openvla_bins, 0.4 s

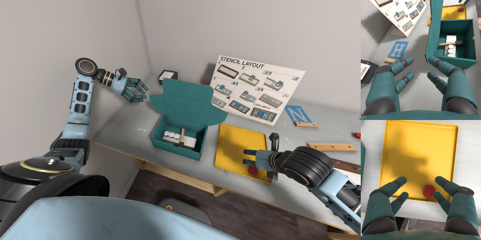R 302 158 487, 8 24 97, 98 16 -12, 54, tips 19 -35 131, 19 35 131, -19 35 131, -19 -35 131. L -179 -123 574, 79 30 53, -5 90 -44, 27, tips 19 22 131, 19 -22 131, -19 -22 131, -19 22 131. Base. Camera 568, 0 -63 -78

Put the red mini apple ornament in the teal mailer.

141 135 129 128 136 139 123 128 128 128 128 128 128 128 128 128 128 128 128 128 128 128 128 128 128 63 128 128 128 128 128 128 128 128 128 128 128 128 128 128 128
